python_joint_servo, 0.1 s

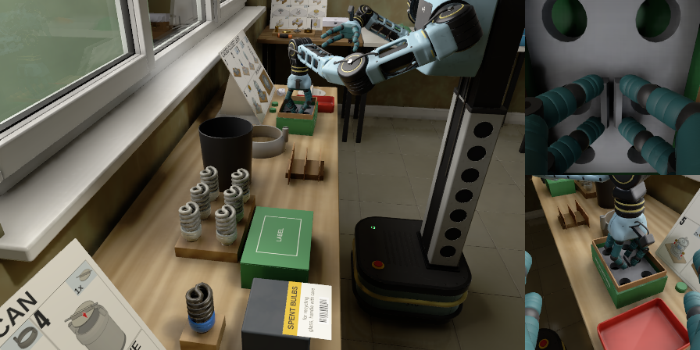R joints -29 35 40 132 -66 77 -147, 357 -246 1019, 40 86 -30, 91 -43 0, 112, tips 19 -66 131, 19 66 131, -19 66 131, -19 -66 131. L joints 58 -1 -66 66 51 -96 54, 491 -38 820, -1 1 -100, -100 5 1, 10, tips 19 12 131, 19 -14 131, -19 -14 131, -19 12 131. Torso joints 678. Base. Camera 402 1391 1373, 13 -85 -51, -99 -15 0
right.servo_j([-0.515, 0.618, 0.705, 2.301, -1.151, 1.344, -2.567])
right.gripper.move(0.112)
right.move_thumb(0.019, -0.066, 0.131)
right.move_index(0.019, 0.066, 0.131)
right.move_middle(-0.019, 0.066, 0.131)
right.move_ring(-0.019, -0.066, 0.131)
left.servo_j([1.010, -0.011, -1.157, 1.146, 0.890, -1.673, 0.951])
left.gripper.move(0.010)
left.move_thumb(0.019, 0.012, 0.131)
left.move_index(0.019, -0.014, 0.131)
left.move_middle(-0.019, -0.014, 0.131)
left.move_ring(-0.019, 0.012, 0.131)
torso.move(0.678)
base.move(0.000, 0.000, 0.000)

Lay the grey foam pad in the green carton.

right.servo_j([-0.515, 0.617, 0.705, 2.301, -1.151, 1.344, -2.569])
left.servo_j([0.997, -0.012, -1.190, 1.114, 0.892, -1.619, 0.944])
left.gripper.move(0.000)
left.move_thumb(0.019, -0.001, 0.126)
left.move_index(0.019, 0.009, 0.119)
left.move_middle(-0.019, 0.008, 0.120)
left.move_ring(-0.019, -0.009, 0.120)
